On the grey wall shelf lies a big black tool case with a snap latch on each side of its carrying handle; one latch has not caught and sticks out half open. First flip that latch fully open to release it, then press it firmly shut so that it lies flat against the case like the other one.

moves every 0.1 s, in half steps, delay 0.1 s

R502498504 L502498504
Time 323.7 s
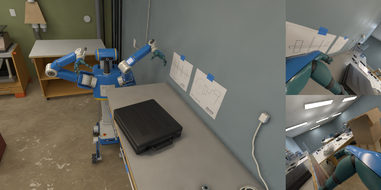C533 R399656557575536444441500420096t515488623i521606624m504606625e309685603 L543638583469531410406479525096t515512623i521394624m504394625e474663602

R502494502 L502496504
R502486502e500490500 L502488502e500490500
R502474502e500478500 L502476502e500478498
R502464504e498466502 L502464504e500466498
R500454504e500458498 L500454504e500458500
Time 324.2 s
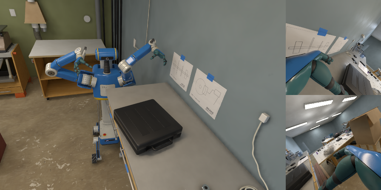C533 R399653557575536444441500420096t515488623i521606624m504606625e309681603 L543634583469531410406479525096t515512623i521394624m504394625e474660602

R500446504e502454496 L500446504e502454502
R502442504e505452494 L502442504e502452504
R502448504e502454496 L502448504e502454502
R502452502e500456498 L502452502e500456500
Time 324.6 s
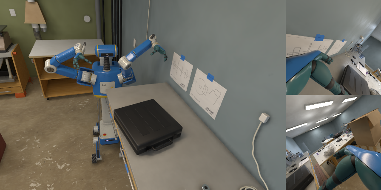C533 R399642557575536444440500420096t515488623i521606624m504606625e310671602 L543624583469531410406479525096t515512623i521394624m504394625e475650603

R502456502e498458500 L502458502e498458498
R502454502e500456500 L500456502e500458498
R502456504e500456500 L500456504e500458498
R502452504e500456500 L502452504e500456498
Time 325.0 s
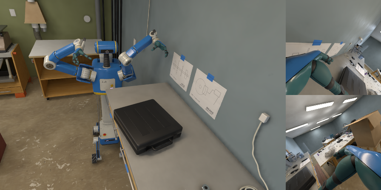C533 R399634557575536444440500420096t515488623i521606624m504606625e310663602 L543615583469531410406479525096t515512623i521394624m504394625e474641603

R500452504e500456500 L502452504e500456500
R500452502e500456500 L502454504e500456500
R502454504e500458498 L502454504e500458500
R502456504e500458498 L502456502e500458498
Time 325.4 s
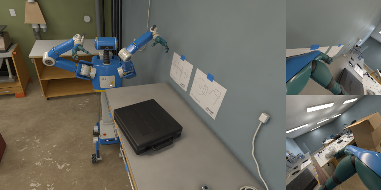C533 R399625557575536444440500420096t515488623i521606624m504606625e310654602 L543607583469531410406479525096t515512623i521394624m504394625e474632603

R502456502e500456500 L502456502e500458498
R502456502e498456502 L502458502e498458498
R502452504e500456500 L500454504e498456500
R502452504e500456498 L500452504e500456500
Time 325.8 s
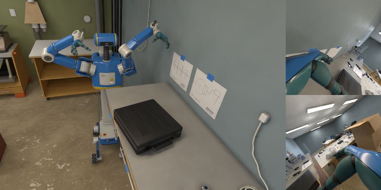C533 R399616557575536444440500420096t515488623i521606624m504606625e310645602 L543598583469531410406479525096t515512623i521394624m504394625e474624603

R502454504e500458498 L502454504e500458498
R502454504e500456500 L502454504e500456498
R502456502e498456502 L502458504e500456498
R502464502e495460506 L502464504e499460494
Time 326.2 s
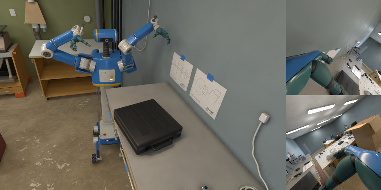C533 R399607557575536444441500420096t515488623i521606624m504606625e310636602 L543589583469531410406479525096t515512623i521394624m504394625e474615603

R500474504e496470504 L502476504e499472494
R500486504e498486502 L502486502e498486496
hold
hold
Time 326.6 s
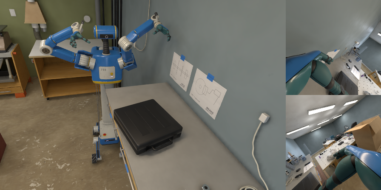C533 R399604557575536444441500420096t515488623i521606624m504606625e309632603 L543585583469531410406479525096t515512623i521394624m504394625e474611602

hold
hold
hold
hold
Le518514486
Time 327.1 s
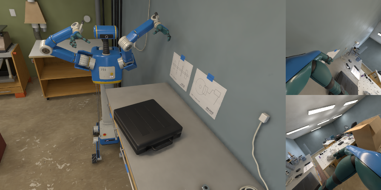C533 R399603557575536444440500420096t515488623i521606624m504606625e309632603 L543585583469531410406479525096t515512623i521394624m504394625e474611602

Le529520479
hold
hold
hold
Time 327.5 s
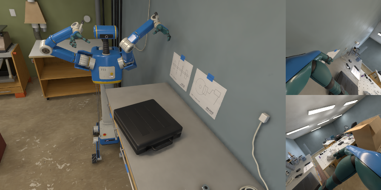C533 R399603557575536444441500420096t515488623i521606624m504606625e309632603 L543585583469532410405479525096t515512623i521394624m504394625e478614599

hold
hold
B501498501
B502495503
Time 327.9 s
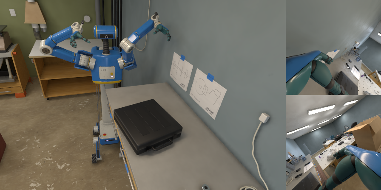C533 R399603557575536444440500420096t515488623i521606624m504606625e309632603 L543585583469531410406479525096t515512623i521394624m504394625e478613599

L500498502 B504492506
B506488508
B508484511
B510480513
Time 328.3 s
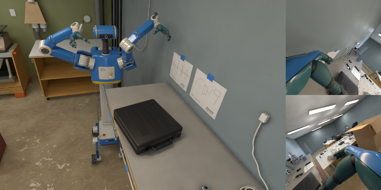C533 R399603555576536446442499419096t515488623i521606624m504606625e306632597 L542585583471531410405478523096t515512623i521394624m504394625e475613597

B512477516
B514474518
B515471520
B517467522
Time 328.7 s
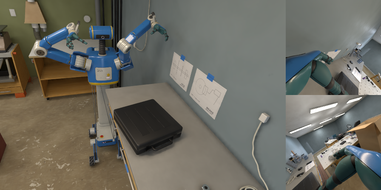C533 R395603546578536449446500416096t515488623i521606624m504606625e301632584 L537585582475531408404479519096t515512623i521394624m504394625e469613593

B519464525
B520462527
B522459529
B524456530
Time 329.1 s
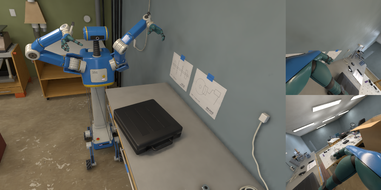C533 R391603533582536455452500412096t515488623i521606624m504606625e294632563 L530585579482531407403479512096t515512623i521394624m504394625e461613585

B525453532
B526451534
B528447537
B529446538
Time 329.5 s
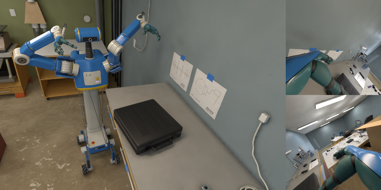C533 R387603516586536464461500408096t515488623i521606624m504606625e288632535 L521585575491531405402479502096t515512623i521394624m504394625e452613574

B530444539
B532441540
B533440541
B534439543
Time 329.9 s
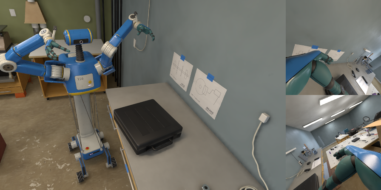C533 R384603495590536474472500404096t515488623i521606624m504606625e283632502 L510585569502531405403479491096t515512623i521394624m504394625e442613560

B534437545
B535435545
B536433546
B536434546
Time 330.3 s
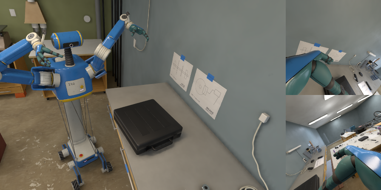C533 R384603471592536486485500401096t515488623i521606624m504606625e283632465 L499585561515531406405479478096t515512623i521394624m504394625e433613543

B537432547
B538432547
B539431548
B538431549
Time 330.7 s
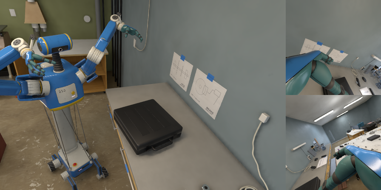C533 R387603446593536498498500400096t515488623i521606624m504606625e289632426 L489585551527531409409479465096t515512623i521394624m504394625e426613524

B538431549
B538432548
B539431548
B537432547
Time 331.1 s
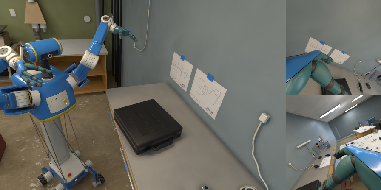C533 R394603421593536512513500401096t515488623i521606624m504606625e300632387 L480585539540531414415479453096t515512623i521394624m504394625e422613504

B537432547
B537433547
B537433547
B536435545
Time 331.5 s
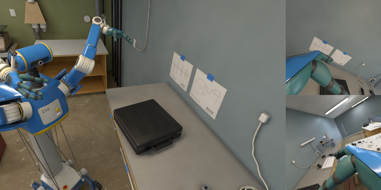C533 R405603398590536525526500404096t515488623i521606624m504606625e316632351 L473585527552531420422479441096t515512623i521394624m504394625e421613483

B534437544
B534437544
B533439542
B532441541
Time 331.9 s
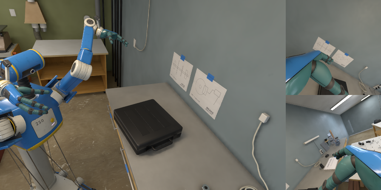C533 R417603377586536536539500408096t515488623i521606624m504606625e335632321 L469585514561531428430479432096t515512623i521394624m504394625e422613465

B531443540
B530445538
B529447537
B527450535
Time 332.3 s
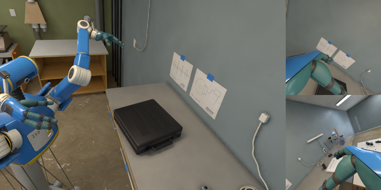C533 R431603361581536546549500413096t515488623i521606624m504606625e355632295 L466585503569531435439479424096t515512623i521394624m504394625e425613449

B525452533
B524455531
B523457529
B521461527
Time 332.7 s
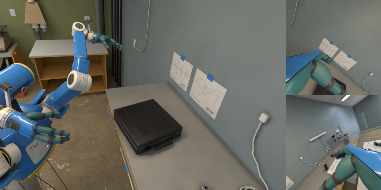C533 R443603348577536553557500418096t515488623i521606624m504606625e373632277 L465585493575531442446479418096t515512623i521394624m504394625e429613436

B519463526
B517467523
B516470521
B514473519
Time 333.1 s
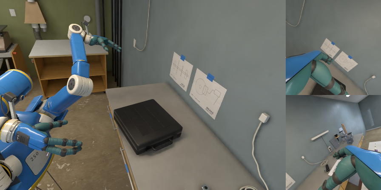C533 R454604339573536559563500422096t515488623i521606624m504606625e388632264 L465585485579531448452479415096t515512623i521394624m504394625e432613426

B512476516
B510480514
B509483512
B507487509
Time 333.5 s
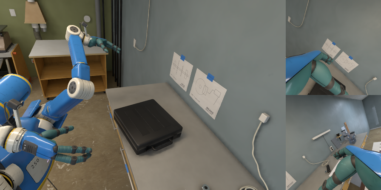C533 R460604335570536562567500425096t515488623i521606624m504606625e398632256 L464585481582531452456479413096t515512623i521394624m504394625e435613421

B505490506
B503494504
hold
hold
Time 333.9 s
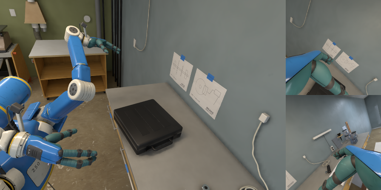C533 R463604333569536563568500426096t515488623i521606624m504606625e401632254 L465585479582532453458479412096t515512623i521394624m504394625e436613419

hold
Rt504502501i500502499
Rt531521502i501510496m500507499
Rt556551491i503526485m500518496
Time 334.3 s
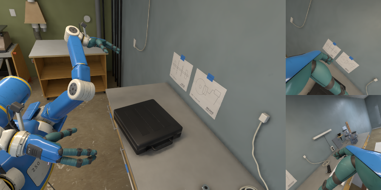C533 R463603334569536563568500426096t517489623i521606624m504606625e401632254 L464585480582531453458479412096t515512623i521394624m504394625e436613419

Rt556579471i505534477m500532489
Rt523591454i505529477m500538480
Rt491571459m500525485
Rm500513489
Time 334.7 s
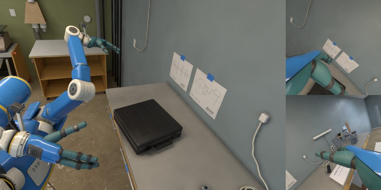C533 R463603333569536563568500426051t580575590i526639603m504644611e401632254 L464585479582531453458479412096t515512623i521394624m504394625e436613419

Rt485515492i499500500
Rt493499503i494480516m500483512
Rt492483511i490447528m500438520
Rt484468512i491422523m501403493
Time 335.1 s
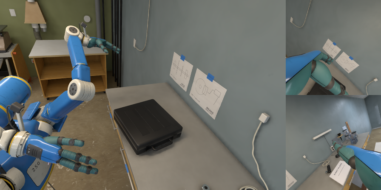C533 R463603333569536563568500426022t559599579i523630610m504641613e401632254 L464585480582531453458479412096t515512623i521394624m504394625e436613419

Rt473457504i497432509m502414459
Rt471460494i500461499m503452453
Rt479472495m502487472
Rt488487496i500495499
